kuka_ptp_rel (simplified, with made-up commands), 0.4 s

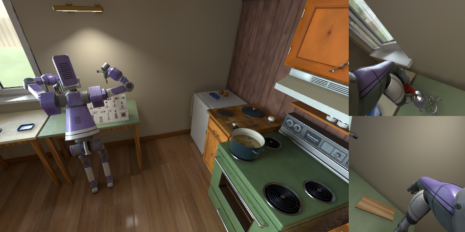R joints 145 87 -63 132 95 -96 45, 358 -307 383, 17 0 -98, 98 0 17, 96, tips 15 -12 123, 21 106 124, 4 106 125, -13 107 122. L joints 142 36 -113 97 74 -91 106, 578 204 217, 0 0 -100, -66 -76 0, 22, tips 16 -27 124, 23 -63 125, 6 -64 125, -10 -40 60. Torso joints 426. Base. Camera -1569 -266 1039, 77 -35 -53, -41 -91 2

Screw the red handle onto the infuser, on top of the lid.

R: PTP_REL {A1 -0.11, A2 0.11, A3 -0.11, A4 0.07, A5 -0.07, A6 0.14, A7 -0.03}
L: PTP_REL {A1 -1.12, A2 14.00, A3 2.60, A4 6.21, A5 0.30, A6 24.90, A7 -44.61}
L: GRIP(6.7)
L: SET_thumb({thumb_x -0.8, thumb_y -4.3, thumb_z -1.1})
L: SET_index({index_x -0.4, index_y 2.0, index_z -1.1})
L: SET_middle({middle_x -0.1, middle_y 1.1, middle_z 0.0})
L: SET_ring({ring_x 0.0, ring_y -1.0, ring_z -1.4})
